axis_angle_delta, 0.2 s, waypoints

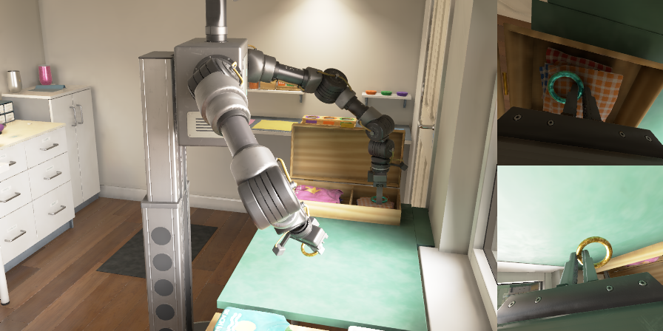R 351 -193 84, 43 51 -74, -75 66 2, 10. L 627 285 46, 5 2 -100, -21 -98 -3, 11. Base. Camera 209 -1473 742, -4 95 -31, 100 4 1

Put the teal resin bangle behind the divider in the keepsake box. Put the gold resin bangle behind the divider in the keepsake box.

right gripper: 0.8
left position: 0.4 0.0 -0.3; rotation: 0.29 0.96 0.00 1.1; gripper: 0.8
base: 0.0 0.0 0.0
